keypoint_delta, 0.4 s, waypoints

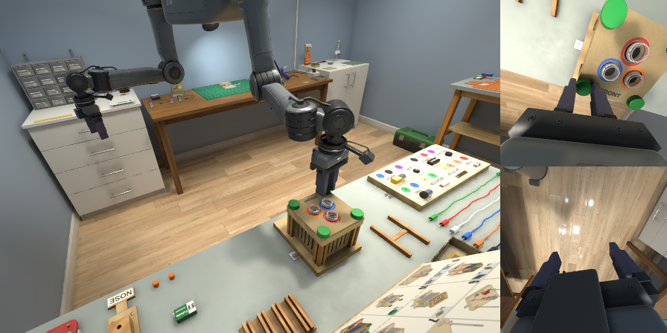R -653 392 914, 0 100 0, -76 0 65, 94. L 189 427 530, 0 100 0, -79 0 -61, 30. Base. Camera 565, -3 54 84, 100 5 0

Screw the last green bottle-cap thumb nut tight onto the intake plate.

R500500500 L500500500504500514496501487
